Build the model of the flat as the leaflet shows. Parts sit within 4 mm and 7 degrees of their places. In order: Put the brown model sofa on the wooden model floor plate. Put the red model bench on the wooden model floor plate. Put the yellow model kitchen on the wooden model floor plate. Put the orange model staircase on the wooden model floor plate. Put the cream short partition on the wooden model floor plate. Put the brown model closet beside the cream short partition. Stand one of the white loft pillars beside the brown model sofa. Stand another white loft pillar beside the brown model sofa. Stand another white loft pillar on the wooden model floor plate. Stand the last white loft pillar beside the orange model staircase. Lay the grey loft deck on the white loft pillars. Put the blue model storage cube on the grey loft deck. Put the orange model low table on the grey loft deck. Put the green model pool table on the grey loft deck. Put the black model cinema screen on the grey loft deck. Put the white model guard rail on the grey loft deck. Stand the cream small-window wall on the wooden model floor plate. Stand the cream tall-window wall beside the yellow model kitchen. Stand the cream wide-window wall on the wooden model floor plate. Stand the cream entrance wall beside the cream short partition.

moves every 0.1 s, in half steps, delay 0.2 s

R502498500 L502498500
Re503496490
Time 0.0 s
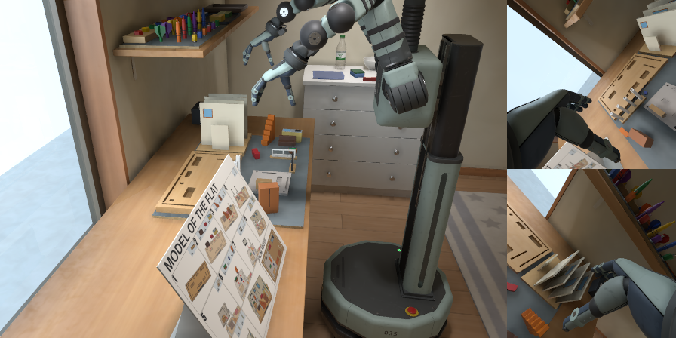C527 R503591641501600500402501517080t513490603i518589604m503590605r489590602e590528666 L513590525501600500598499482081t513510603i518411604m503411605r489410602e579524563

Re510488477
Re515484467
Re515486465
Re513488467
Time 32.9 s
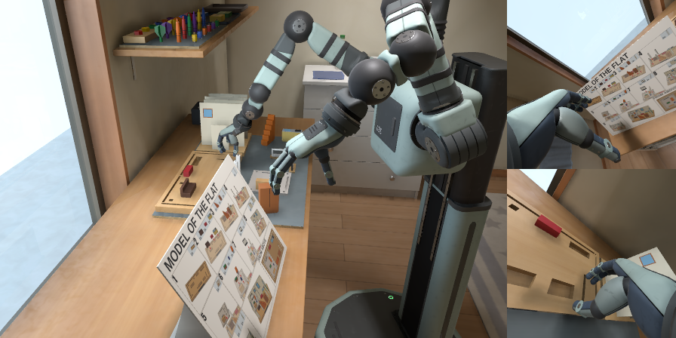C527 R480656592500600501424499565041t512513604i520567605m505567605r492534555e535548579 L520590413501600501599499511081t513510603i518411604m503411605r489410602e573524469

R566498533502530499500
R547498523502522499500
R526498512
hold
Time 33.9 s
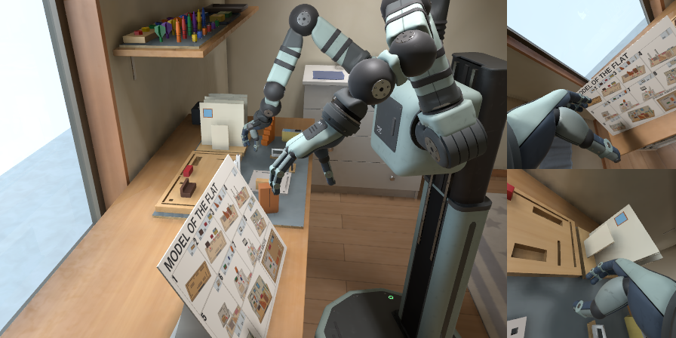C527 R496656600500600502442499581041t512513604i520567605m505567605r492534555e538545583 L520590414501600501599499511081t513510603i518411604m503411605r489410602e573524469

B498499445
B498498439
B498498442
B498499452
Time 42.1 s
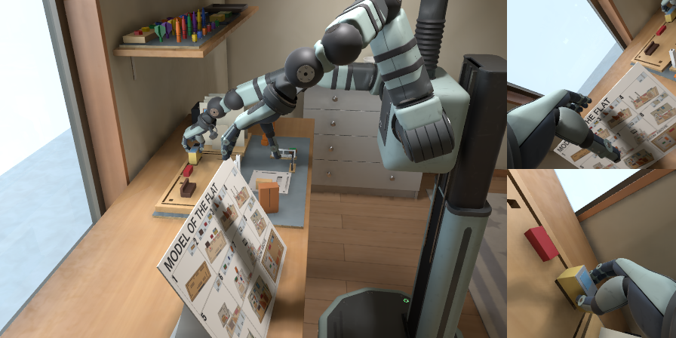C527 R446657594503597525401500513024t513522604i520558605m505558605r492536547e536582575 L498590444501600500599499484081t513510603i518411604m503411605r489410602e564524483

hold
hold
R506498502
hold
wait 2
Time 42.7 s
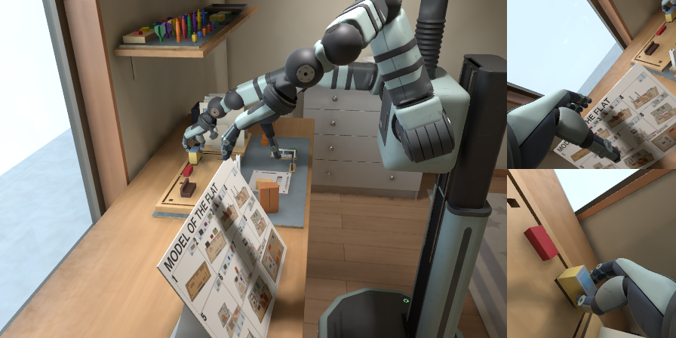C527 R446657594503597525401500514024t513522604i520558605m505558605r492536547e536582575 L498590444501600500599499484081t513510603i518411604m503411605r489410602e564524483

R503500502
R505504503
R505508503
R504508501
R504508501
R504508501
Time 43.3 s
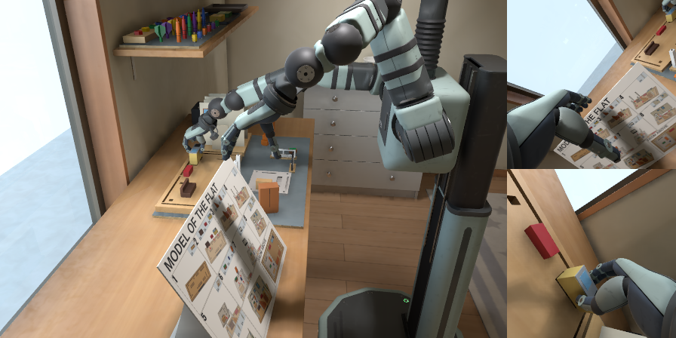C527 R446659595503597525401500514024t513522604i520558605m505558605r492536547e536583575 L498590444501600500599499484081t513510603i518411604m503411605r489410602e564524483

hold
R503502502
hold
hold
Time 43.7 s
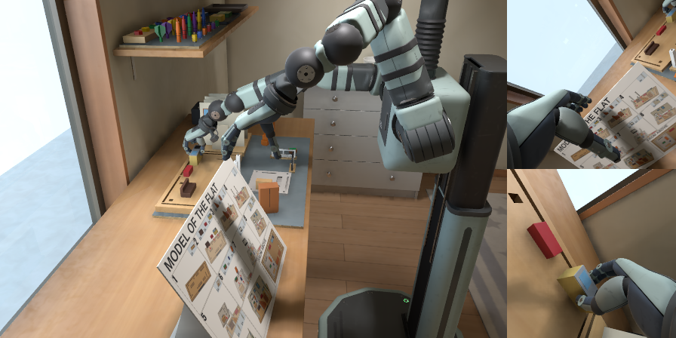C527 R446660594503597525401500514023t513522604i520558605m505558605r492536547e536584575 L498590444501600500599499484081t513510603i518411604m503411605r489410602e564524483

hold
hold
Rt500505499i500497499m500497499
Rt500499500i500499500m500499500
Ri500501500m500501500
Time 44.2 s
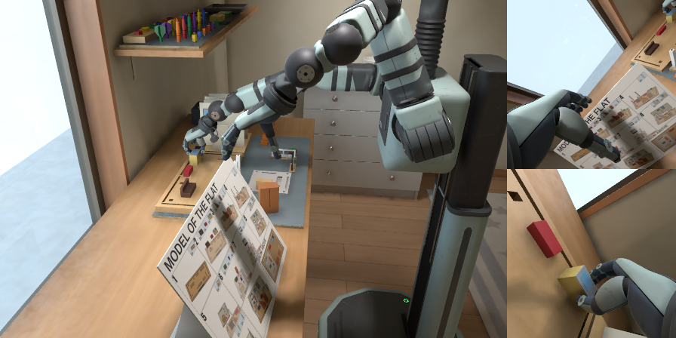C527 R446660595503597525401500514024t513522604i520558605m505558605r492536547e536585575 L498590444501600500599499484081t513510603i518411604m503411605r489410602e564524483

hold
Rt500499500i500501500m500501500
Ri500502500m500502500
Rt500496500i500504500m500504500
hold
Rr500499502
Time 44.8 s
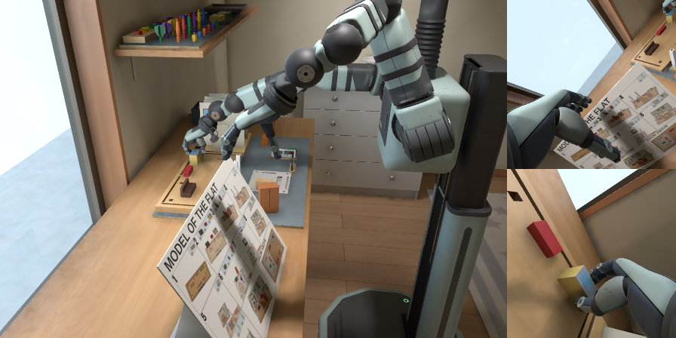C527 R446660595503597525401500514030t513519604i520561605m506561605r492536547e536584575 L498590444501600500599499484081t513510603i518411604m503411605r489410602e564524483

Rt500498500r500499504
R504494501r500500505
R504488501r500499505
R503482499r500499504
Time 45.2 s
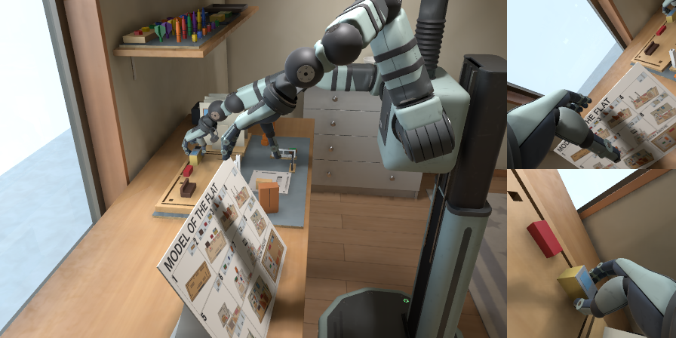C527 R446660595503597525401500514035t513516604i520563605m506563605r492535551e536584575 L498590444501600500599499484081t513510603i518411604m503411605r489410602e564524483

R504476501r500499503
R511472505500494500500t500497500i500503500m500503500
R523472513498484499500r500500501
R541474525497468498500
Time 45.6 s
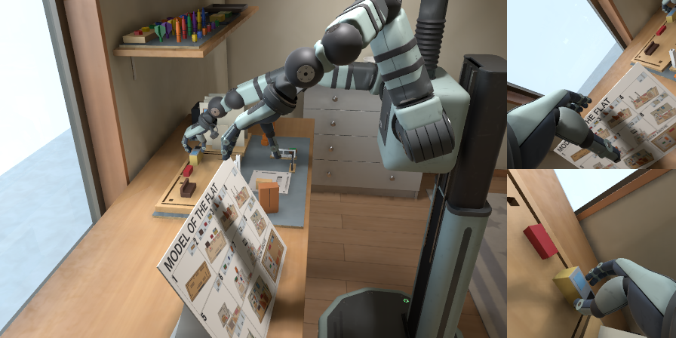C527 R447656595503597525401500512036t513515604i520564605m506564605r492534555e536579576 L498590444501600500599499484081t513510603i518411604m503411605r489410602e564524483

R562474537493450496500
R577474544493438493500t500499500
R584476547493432493500
R584478547494430494500
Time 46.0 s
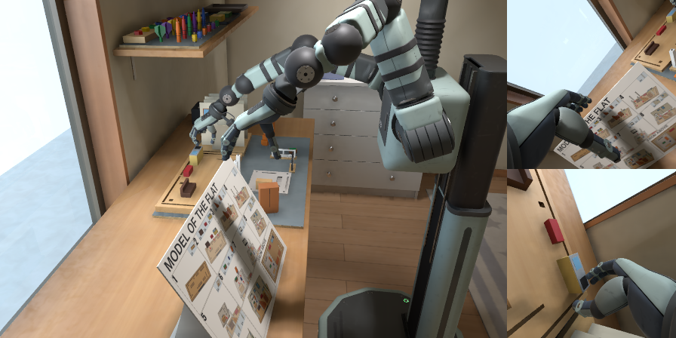C527 R458650602498598522402503478041t513513604i520566605m506566605r492534555e543563588 L498590444501600500599499484081t513510603i518411604m503411605r489410602e564524483

R583478546496430492500
R580480546498430489500
R580482549499428490500
R580482549501428491500
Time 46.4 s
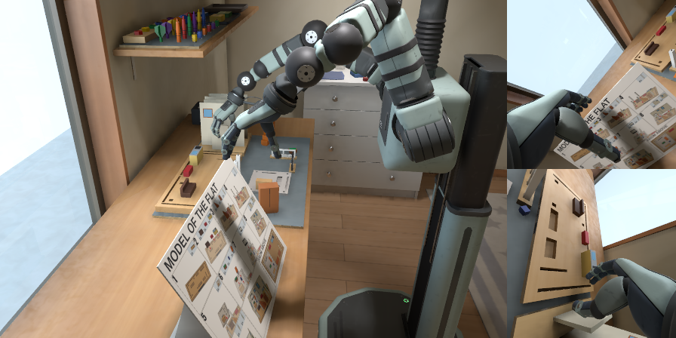C527 R475645612493598516426506433041t513512604i520566605m506566605r492534555e551559604 L498590444501600500599499484081t513510603i518411604m503411605r489410602e564524483

R578484549502430489500
R570486549504430491500
R563490549506430492500
R553492550506430492500
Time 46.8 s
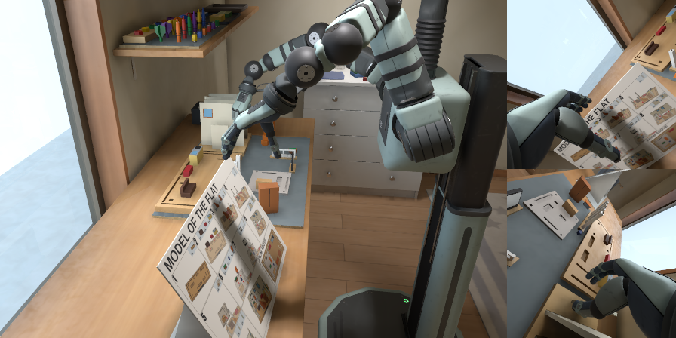C527 R491642622491599513471510405041t513512604i520566605m506566605r492534555e556565615 L498590444501600500599499484081t513510603i518411604m503411605r489410602e564524483

R548492551506430492500e510570536
R547492553506432494500
R544492549508432496500
R544494546508430496500
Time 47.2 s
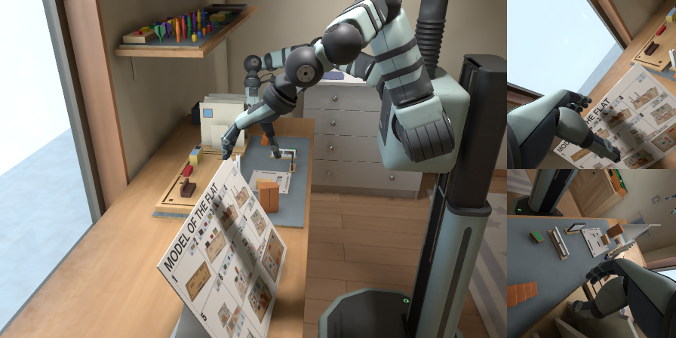C527 R501640634489599512522514403041t513512604i520566605m506566605r492534555e558577623 L498590444501600500599499484081t513510603i518411604m503411605r489410602e564524483

R542496545508430496500
R541498547509432497500e495504497
R539498546508432498500e498486496
R535500538507440500500e499480494
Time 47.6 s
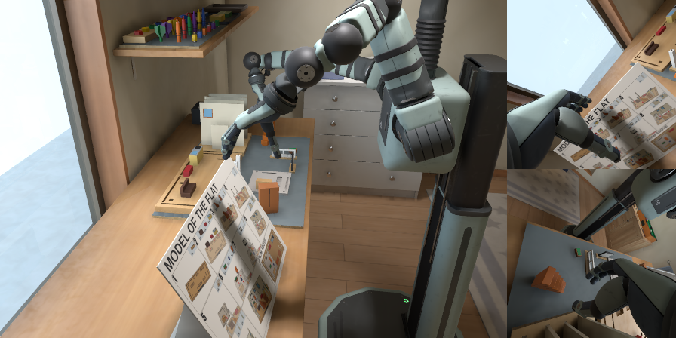C527 R509640645485598511567518428041t513512604i520566605m506566605r492534555e558582623 L498590444501600500599499484081t513510603i518411604m503411605r489410602e564524483

R528508526506456502500e498490496
R519508515504474501500e495500497
R508502506e497502498
R503500499500498500500
